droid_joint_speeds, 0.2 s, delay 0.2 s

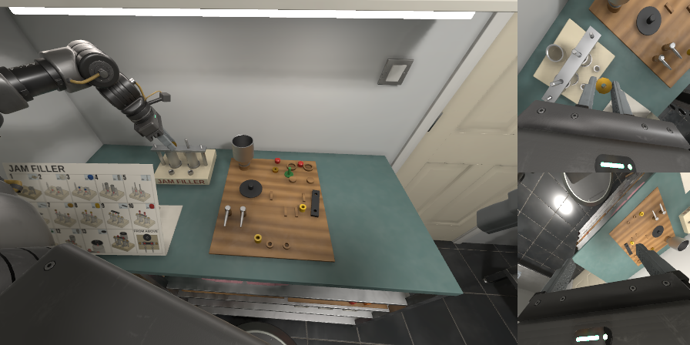R joints 151 41 -79 138 -69 59 -138, 266 -183 488, 11 16 -98, 20 96 18, 110. L joints 118 70 -117 93 -70 16 -110, 519 505 222, 24 -24 -94, -71 -70 0, 27. Torso joints 808. Base. Head 21 46. Camera 125 29 644, 64 25 -72, 36 -93 0

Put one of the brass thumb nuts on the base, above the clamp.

[-0.02, 0.01, 0.00, 0.02, 0.01, -0.02, 0.02, 0.00, -0.10, -0.28, -0.34, -1.14, 0.11, 0.47, -0.67, 0.84, 0.007, 0.000, 0.000, 0.00, 0.00, 0.00]
